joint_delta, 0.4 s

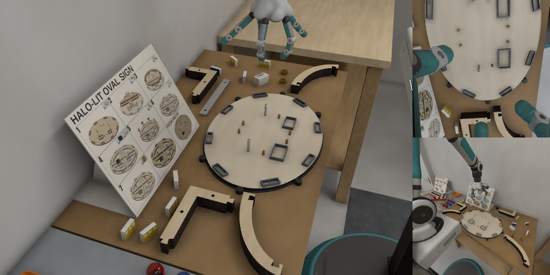R joints 1 14 119 0 48 -118, 496 8 305, 0 -1 -100, -45 90 -1, 88, tips 0 -58 147, 113 -37 129, 28 39 147, -28 39 147, -113 -37 129. Torso joints 858. Base. Camera 377 1045 786, 22 -77 -60, -96 -27 -1

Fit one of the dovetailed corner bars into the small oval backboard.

R370561411506524496470t500516500i500500500m491488500r508488500l500500500
